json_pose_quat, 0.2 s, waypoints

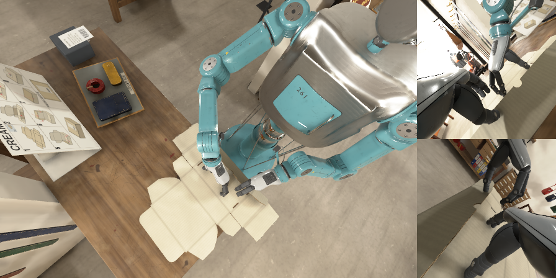R 522 -35 15, 16 -1 -99, 8 100 0, 96, tips 15 -13 123, 21 105 124, 4 108 124. L 470 63 64, 39 -12 -91, -88 26 -41, 43, tips 16 -19 124, 21 -77 125, 4 -77 125. Base. Camera 722 -53 822, -35 -14 -93, -71 69 16
{"right": {"position": [0.522, -0.035, 0.015], "rotation": [0.078, 0.039, 0.996, -0.003], "gripper": 0.096, "thumb": [0.015, -0.013, 0.123], "index": [0.021, 0.105, 0.124], "middle": [0.004, 0.108, 0.124]}, "left": {"position": [0.470, 0.063, 0.064], "rotation": [0.123, -0.585, 0.784, -0.167], "gripper": 0.043, "thumb": [0.016, -0.019, 0.124], "index": [0.021, -0.077, 0.125], "middle": [0.004, -0.077, 0.125]}, "base": [0.000, 0.000, 0.000]}

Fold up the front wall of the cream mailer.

{"right": {"position": [0.519, -0.038, 0.005], "rotation": [0.070, 0.034, 0.997, -0.021], "gripper": 0.090, "index": [0.022, 0.105, 0.125], "middle": [0.008, 0.100, 0.126]}, "left": {"position": [0.476, 0.063, 0.056], "rotation": [0.125, -0.585, 0.784, -0.168], "gripper": 0.029, "thumb": [0.015, -0.026, 0.123], "index": [0.021, -0.078, 0.125]}}
